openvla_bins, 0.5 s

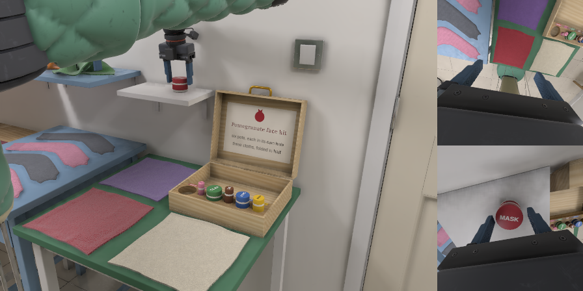R -131 -221 1239, 5 89 45, 89 17 -43, 70. L -358 -212 954, 0 93 37, 89 18 -43, 110. Base. Camera 1337, 1 -93 -37

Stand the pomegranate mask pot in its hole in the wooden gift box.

128 128 128 127 128 128 122 128 128 128 128 128 128 255 128 128 128
